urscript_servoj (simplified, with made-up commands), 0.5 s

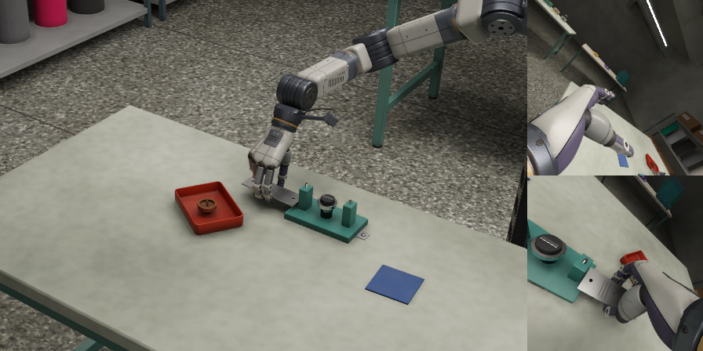R joints -34 51 42 92 60 -55 -3, 360 -664 31, 0 0 -100, 93 -35 0, 45, tips 15 16 124, 23 76 125, 7 76 125, -10 40 61, -21 40 55. L joints 31 17 -9 89 93 -53 29, 634 83 284, -8 -100 0, -99 8 -7, 96, tips 15 12 123, 21 -106 124, 4 -106 125, -13 -107 122, -28 -104 102. Torso joints 723. Base. Camera 1983 -362 1082, -84 -17 -52, -22 97 4
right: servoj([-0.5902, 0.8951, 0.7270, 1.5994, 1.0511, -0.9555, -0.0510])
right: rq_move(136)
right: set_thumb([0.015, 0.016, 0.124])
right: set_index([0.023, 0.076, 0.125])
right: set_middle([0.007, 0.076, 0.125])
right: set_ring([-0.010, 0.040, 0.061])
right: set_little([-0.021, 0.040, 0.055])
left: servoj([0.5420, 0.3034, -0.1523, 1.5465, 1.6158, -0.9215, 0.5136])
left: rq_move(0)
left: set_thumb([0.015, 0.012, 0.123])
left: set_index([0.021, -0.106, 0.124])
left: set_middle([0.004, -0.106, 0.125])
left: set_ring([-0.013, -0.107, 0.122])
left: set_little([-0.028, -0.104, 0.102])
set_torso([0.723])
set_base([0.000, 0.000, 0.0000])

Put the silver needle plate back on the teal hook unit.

right: servoj([-0.6357, 0.9371, 0.8671, 1.7023, 1.0774, -1.0979, 0.0079])
right: rq_move(175)
right: set_thumb([0.015, 0.025, 0.123])
right: set_index([0.023, 0.072, 0.125])
right: set_middle([0.006, 0.072, 0.124])
right: set_ring([-0.010, 0.041, 0.057])
right: set_little([-0.021, 0.041, 0.052])
left: servoj([0.5419, 0.3034, -0.1519, 1.5458, 1.6165, -0.9219, 0.5128])
